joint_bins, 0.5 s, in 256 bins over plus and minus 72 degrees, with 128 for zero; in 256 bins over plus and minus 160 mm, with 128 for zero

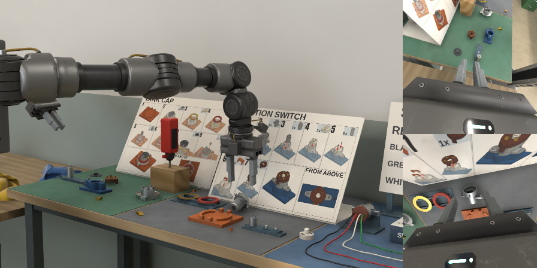R joints 91 24 -113 19 -80 22 -96, 673 -466 88, 7 1 -100, 7 -100 0, 60. L joints 84 49 -81 72 -64 38 -142, 616 281 169, 8 -76 -64, -99 -10 0, 16. Torso joints 761. Base. Camera -707 -1482 491, 75 64 -16, 65 -76 1

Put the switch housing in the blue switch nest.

122 129 120 134 143 132 140 139 128 128 128 128 128 128 128 37 128 128 128 128
